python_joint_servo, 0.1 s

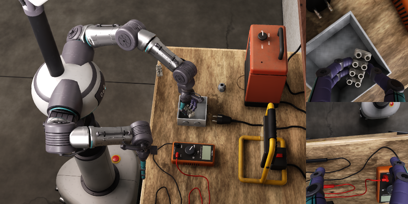R joints 166 36 12 102 -39 -74 -73, 305 -274 122, 0 0 -100, 0 100 0, 83, tips 0 -50 96, 8 49 97, -8 49 97. L joints 125 -13 29 55 -9 -60 79, 426 -27 48, 9 -21 -97, -65 -75 10, 18, tips 0 16 96, 8 -11 97, -8 -15 96. Torso joints 269. Camera 483 -949 1492, -11 55 -83, 99 11 -6
right.servo_j([2.901, 0.633, 0.203, 1.773, -0.688, -1.295, -1.278])
right.gripper.move(0.083)
right.move_thumb(0.000, -0.050, 0.096)
right.move_index(0.008, 0.049, 0.097)
right.move_middle(-0.008, 0.049, 0.097)
left.servo_j([2.176, -0.220, 0.502, 0.961, -0.157, -1.054, 1.374])
left.gripper.move(0.018)
left.move_thumb(0.000, 0.016, 0.096)
left.move_index(0.008, -0.011, 0.097)
left.move_middle(-0.008, -0.015, 0.096)
torso.move(0.269)

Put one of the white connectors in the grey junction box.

left.servo_j([2.128, -0.226, 0.481, 0.994, -0.164, -0.973, 1.368])
left.gripper.move(0.003)
left.move_thumb(0.000, 0.004, 0.092)
left.move_index(0.008, 0.000, 0.093)
left.move_middle(-0.008, -0.006, 0.094)
